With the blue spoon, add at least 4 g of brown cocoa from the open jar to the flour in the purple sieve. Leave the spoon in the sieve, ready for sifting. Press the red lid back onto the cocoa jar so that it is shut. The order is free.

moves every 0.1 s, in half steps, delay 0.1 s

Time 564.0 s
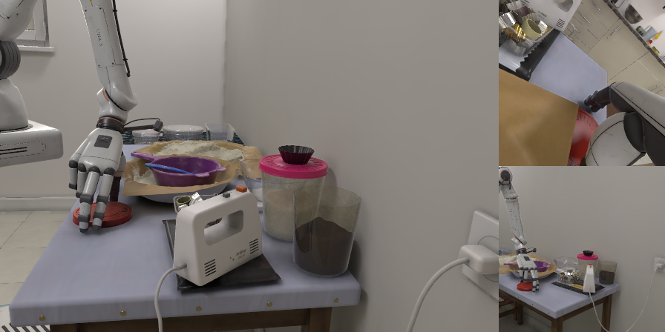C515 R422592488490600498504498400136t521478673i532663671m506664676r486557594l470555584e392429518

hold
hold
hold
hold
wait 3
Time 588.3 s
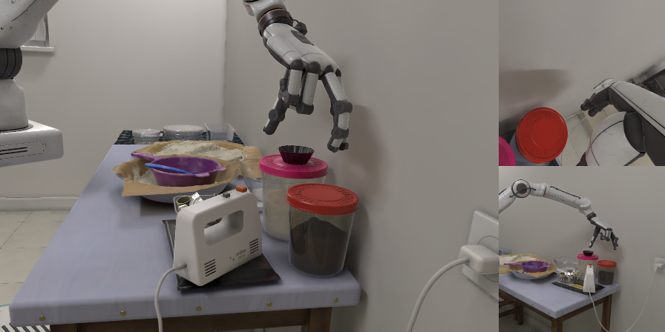C515 R531530439494600492566498425136t521485675i534649677m509649678r486557594l470555585e411447493

done
